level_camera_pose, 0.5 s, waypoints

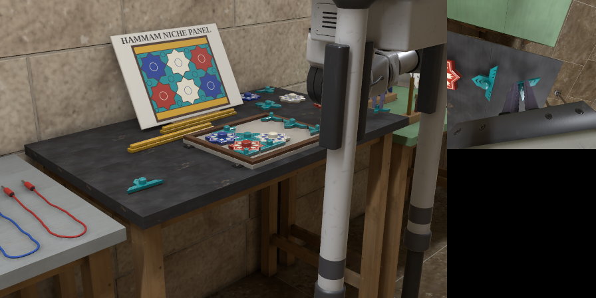R 491 464 1673, 0 100 0, 93 0 -37, 11. Base. Camera 504, -1 34 94, 100 2 0
R623616668500600500593500463011 B500500500

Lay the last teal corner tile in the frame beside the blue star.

R600606661500600501598500479009
